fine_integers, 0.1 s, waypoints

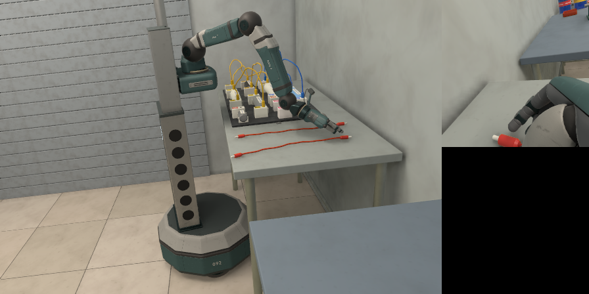R 539 -502 842, 82 -9 -57, -14 -99 -5, 14, tips 15 26 125, 16 67 125, 6 43 74. Base. Camera -178 -1699 1371, 17 91 -39, 97 -22 -10
53940,-50230,84228,27507,-2306,14545,1382,1528,2630,12455,1557,6677,12512,641,4346,7436,0,0,0

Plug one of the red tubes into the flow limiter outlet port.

54835,-52015,82413,27529,-2266,14566,1322,1546,2635,12382,1546,6707,12517,633,4360,7477,1,0,0
